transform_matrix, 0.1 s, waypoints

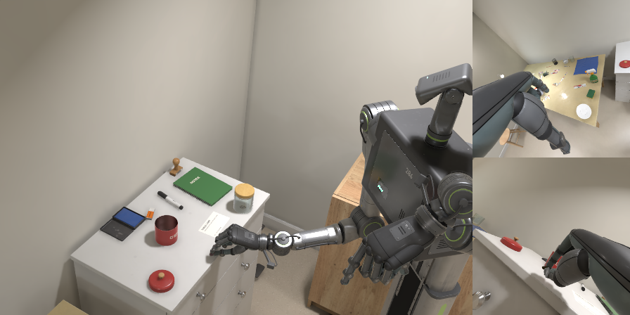R 599 -272 38, 76 -21 -61, 59 -18 79, 0, tips 19 47 147, 20 63 148, 8 52 79, -12 49 70, -26 48 63. L 442 408 653, 0 0 -100, -100 0 0, 83, tips 18 13 147, 18 -124 147, 7 -52 88, -12 -47 79, -25 -47 71. Camera 980 1056 1521, -25 -76 -60, -96 26 7
right matrix: 0.279 0.587 0.760 0.599 0.960 -0.179 -0.215 -0.272 0.010 0.790 -0.614 0.038; gripper: 0.000; thumb: 0.019 0.047 0.147; index: 0.020 0.063 0.148; middle: 0.008 0.052 0.079; ring: -0.012 0.049 0.070; little: -0.026 0.048 0.063
left matrix: 0.001 -1.000 0.000 0.442 -1.000 -0.001 -0.001 0.408 0.001 0.000 -1.000 0.653; gripper: 0.083; thumb: 0.018 0.013 0.147; index: 0.018 -0.124 0.147; middle: 0.007 -0.052 0.088; ring: -0.012 -0.047 0.079; little: -0.025 -0.047 0.071

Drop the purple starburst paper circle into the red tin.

right matrix: 0.331 0.617 0.714 0.620 0.944 -0.229 -0.239 -0.291 0.016 0.753 -0.657 0.074; thumb: 0.019 0.048 0.147; index: 0.020 0.061 0.148; ring: -0.012 0.050 0.071; little: -0.026 0.049 0.063
left matrix: 0.001 -1.000 0.000 0.442 -1.000 -0.001 0.001 0.407 -0.001 0.000 -1.000 0.653; index: 0.019 -0.124 0.147; middle: 0.007 -0.052 0.089; ring: -0.012 -0.048 0.079
